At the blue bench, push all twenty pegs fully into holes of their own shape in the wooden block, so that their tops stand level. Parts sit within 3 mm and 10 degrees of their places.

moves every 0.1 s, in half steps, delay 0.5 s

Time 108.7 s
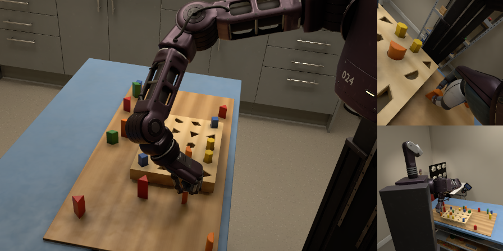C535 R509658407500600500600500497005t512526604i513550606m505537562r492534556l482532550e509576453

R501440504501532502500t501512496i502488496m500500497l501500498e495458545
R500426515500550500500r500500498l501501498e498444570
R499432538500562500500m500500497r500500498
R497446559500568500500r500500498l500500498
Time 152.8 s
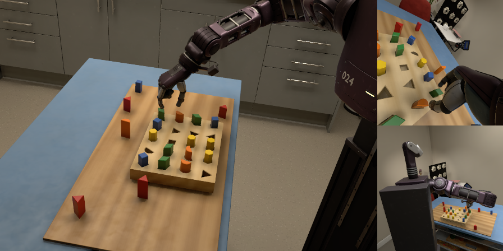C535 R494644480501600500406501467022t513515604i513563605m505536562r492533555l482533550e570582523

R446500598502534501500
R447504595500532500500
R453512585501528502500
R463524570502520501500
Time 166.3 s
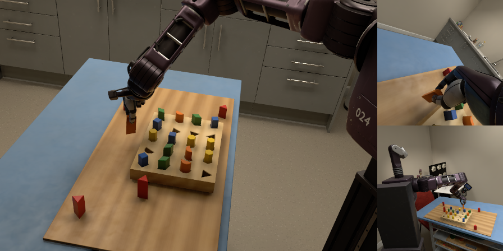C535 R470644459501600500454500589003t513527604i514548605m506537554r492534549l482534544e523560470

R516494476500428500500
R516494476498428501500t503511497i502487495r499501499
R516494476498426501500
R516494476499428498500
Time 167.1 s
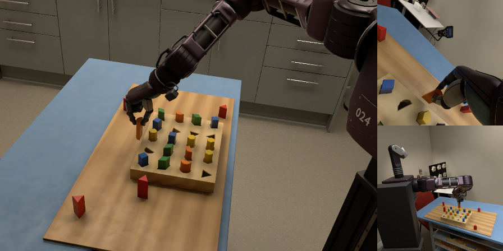C535 R477641450500600501400500504003t514527604i514548606m506538553r491536547l482535543e543561485

R517500474500436500500
R517504472500450500500
R513510475500472500500
R510512484500490500500
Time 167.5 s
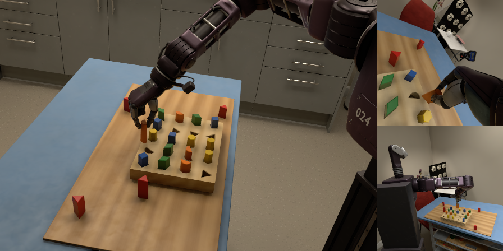C535 R480640445500600500410500456003t514527604i514548606m506538553r491536547l482535543e548561487

R506506492
hold
hold
hold
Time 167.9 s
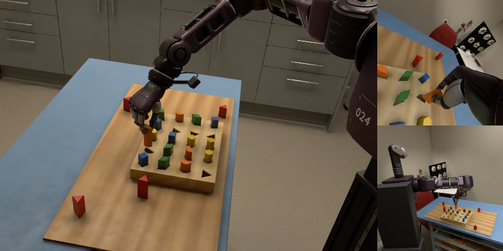C535 R483641441500600500434500425003t514527604i514548606m506538553r491536547l482535543e546561486

R501500498500496500500
R501502496502490501500
R501502496505486503500
R501502496505486503500
R501504498502490501500
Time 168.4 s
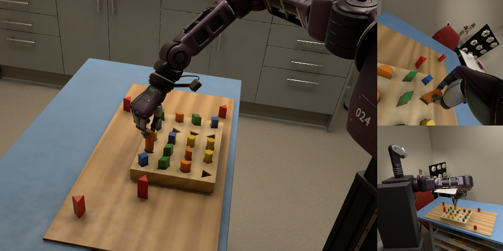C535 R484642440500600500435500424003t514527604i514548606m506538553r491536547l482535543e545561486

R501508498
R501510498
R501512498t499512496
R501512498
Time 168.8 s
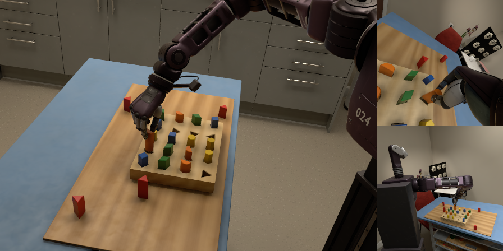C535 R483643440499600501440500420003t514527604i514548606m506538553r491536547l482535543e544561485

R501510498
R501510498
R501510498
R501512498
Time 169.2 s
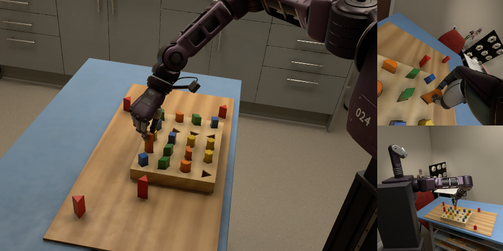C535 R483644439498600502444501417003t514527604i514548606m506538553r491536547l482535543e543562485

R501512498
R501510498
R501510498
R501510498
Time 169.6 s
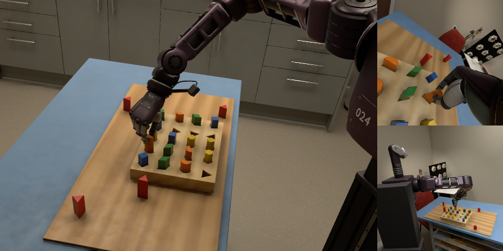C535 R483647440498600502443501418003t512527604i514548606m506538553r491536547l482535543e541562484

R501510498
R501510498
hold
R501502498502500499500
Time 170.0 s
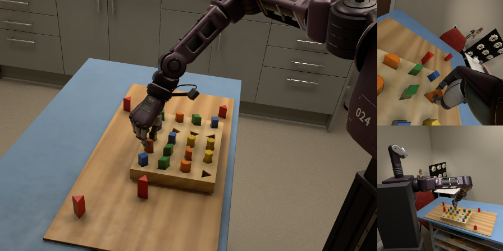C535 R483649440498600502443501418003t512527604i514548606m506538553r491536547l482535543e540563483

hold
hold
hold
R501500498t501508498i501492497
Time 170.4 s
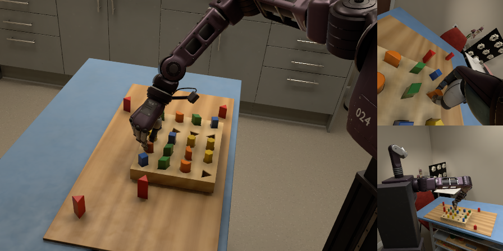C535 R483652440498600502443501418003t513527604i514548606m506538553r491536547l482535543e539564482

R501498498t500502500i500498500
R501496498t500498500i500501500
R501492498t500497500i500503500
R501478498t500494500i500508499m500500501r500500501l500500501
R501462498t500494500i499509499m500498503r500499504l500499503
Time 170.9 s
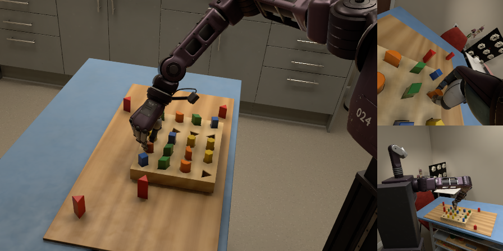C535 R483652440498600503443501418003t513527604i514548606m506538553r491536547l482535543e539564482

R501454498t500498500i499506500m500497505r500499503l501498503
R501456498t500501500i500502500m500500505r500499505l500499503
R501472496m500500505l500500503
Ri500499500m500500502r500499504
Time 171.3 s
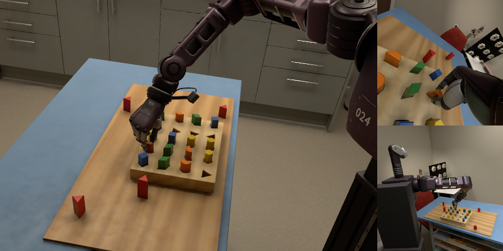C535 R483651440498600503443502418006t513525604i513549606m506538553r491536547l482535543e539564483

R501498498m500500502
Rm500500502l500500501
hold
Rt500497501i500504501m499500505
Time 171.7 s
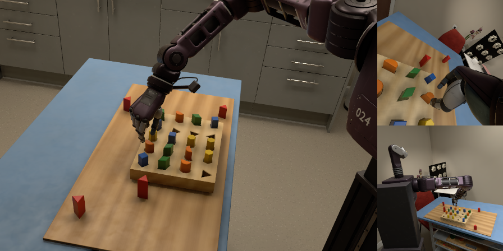C535 R484643440498600503443502418014t513521604i513558605m506536557r491535551l482533546e543562485

Rt500487502i500515502m499503518l501500501
Rt500476501i502523501m498519536
Rt500473498i505524498m498546537
Rt500481497i505517497m500545523l500499501
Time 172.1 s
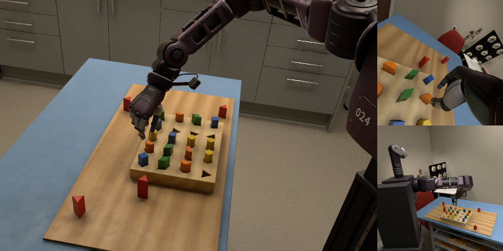C535 R483642440498600503443502418012t513522604i513557605m506536561r491534555l481534548e544561485

Ri505509498m502533506
Rt500496499m502515500
hold
hold
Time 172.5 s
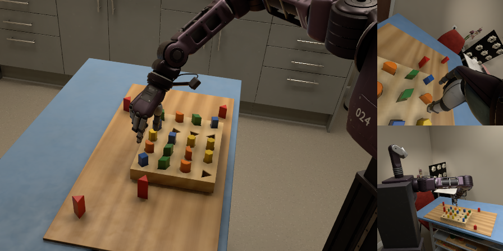C535 R483642440498600503443502418045t512504606i514577607m504546592r491534555l482534549e544561485

R500490487500502500500t500505501i500493501m500494499
R501482475500506500500t500511501i500485501m500488500
R502488460500518500500t500515501i500486501m500488500
R505496446500532500500t500512500i500489500m500488500
